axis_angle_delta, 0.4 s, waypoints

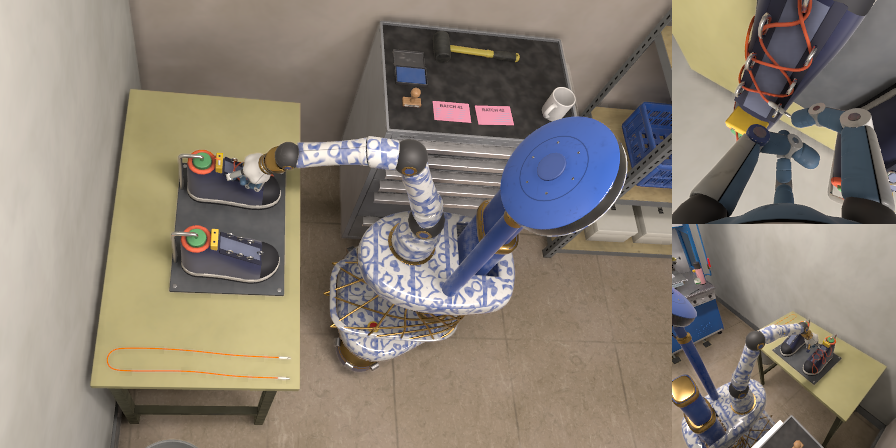R 642 -78 177, 52 -16 -84, 7 99 -14, 26, tips 0 28 102, 15 9 132, -15 9 133. Base. Camera 627 930 1962, -14 -44 -89, -99 -2 17

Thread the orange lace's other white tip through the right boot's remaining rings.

position: 1.2 -0.8 -1.8; rotation: 0.59 0.00 -0.81 2.0; gripper: 2.6; thumb: 0.0 0.0 0.0; index: 0.0 0.0 0.0; middle: 0.1 0.0 0.0
base: 0.0 0.0 0.0
